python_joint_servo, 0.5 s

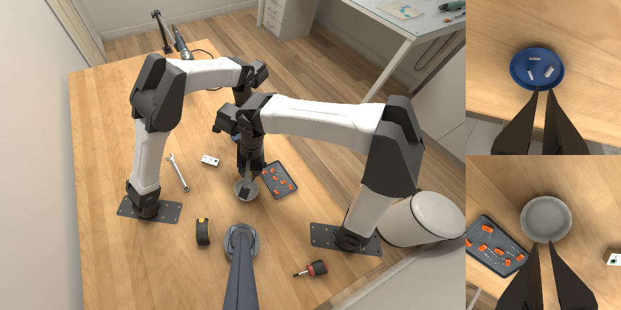R joints 64 16 95 69 92 57, 173 1 80, 3 -1 -100, -11 99 -2, 15. L joints 36 30 83 54 89 -7, 397 61 46, 18 -15 -97, 68 73 1, 13. Camera -92 10 631, 53 8 -85, 15 -99 0
right.servo_j([1.115, 0.280, 1.661, 1.198, 1.604, 0.999])
right.gripper.move(0.015)
left.servo_j([0.624, 0.518, 1.452, 0.940, 1.553, -0.124])
left.gripper.move(0.013)

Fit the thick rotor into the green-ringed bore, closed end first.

right.servo_j([1.114, 0.271, 1.673, 1.195, 1.604, 0.999])
left.servo_j([0.605, 0.453, 1.625, 0.772, 1.461, -0.386])
